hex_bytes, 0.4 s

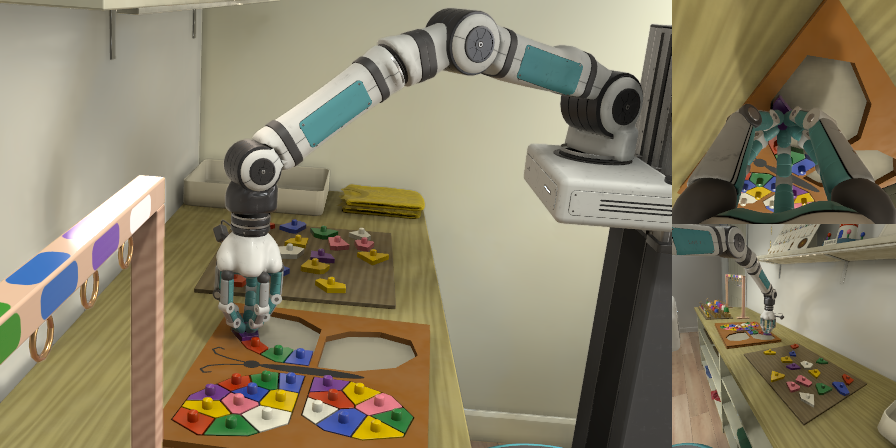R -105 515 1163, 0 100 0, 94 -1 -34, 8, tips 0 -14 146, 11 -3 146, 6 9 146, -7 9 146, -13 -4 146. Base. Camera 1313, 2 28 96, 100 -7 0

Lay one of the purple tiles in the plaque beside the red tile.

7F07F982F800800800FFF800800800800800800800800800800800800800800800800800800
